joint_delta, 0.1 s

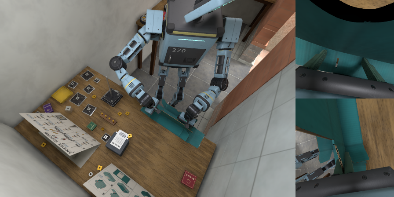R joints 69 45 -72 94 88 -70 -16, 446 -172 93, -10 44 -89, 82 -47 -32, 2. L joints 58 7 -57 69 35 -80 16, 526 35 16, 17 -11 -98, -51 -86 0, 98. Torso joints 486. Base. Camera 945 -275 1116, -50 2 -86, -5 100 6

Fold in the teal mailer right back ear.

R491493490492477514507498 L499495501480501515495499 T497 B500500500
